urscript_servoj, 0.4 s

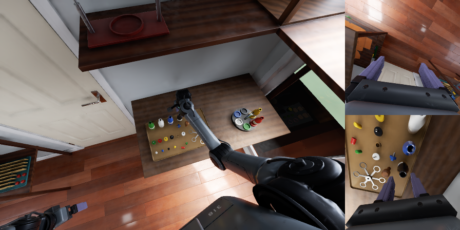R joints 13 2 -1 83 21 -97 59, 506 -278 151, 0 0 -100, 98 20 0, 44. L joints 11 85 -35 119 -71 -16 119, 301 438 252, 0 0 -100, 0 100 0, 94. Torso joints 773. Base. Head -31 66. Camera 211 -31 943, 35 -22 -91, -52 -85 0
servoj([0.2327, 0.0354, -0.0260, 1.4426, 0.3601, -1.6852, 1.0327]) # right
rq_move(135) # right
servoj([0.1894, 1.4773, -0.6101, 2.0827, -1.2434, -0.2833, 2.0723]) # left
rq_move(0) # left
set_torso([0.773])
set_base([0.000, 0.000, 0.0000])
set_head([-0.5483, 1.1442])

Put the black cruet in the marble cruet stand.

servoj([0.2349, 0.0201, -0.0141, 1.4079, 0.3528, -1.6471, 1.0209]) # right
servoj([0.1890, 1.4781, -0.6101, 2.0826, -1.2425, -0.2821, 2.0718]) # left
set_head([-0.5460, 1.1442])
